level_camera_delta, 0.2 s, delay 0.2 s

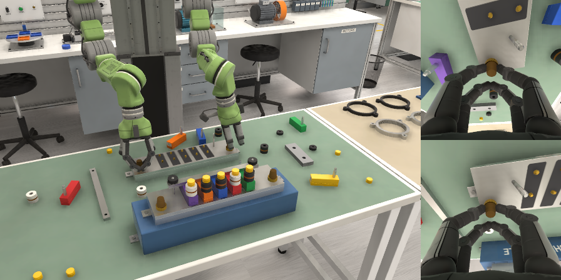R -210 625 884, 6 98 -21, 96 0 27, 14, tips 18 -15 146, 18 15 146, -18 6 146, -18 -6 146. L 81 624 1010, 21 98 3, -16 0 99, 14, tips 19 16 146, 18 -14 146, -18 -5 146, -18 5 146. Base. Camera 680, 0 52 85, 100 0 0

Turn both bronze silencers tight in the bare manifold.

R487501503500603500486t501513495i500481493m500482491r500518491 L496501487500604500487t500488495i500520491m500517491r500483491 B500500500
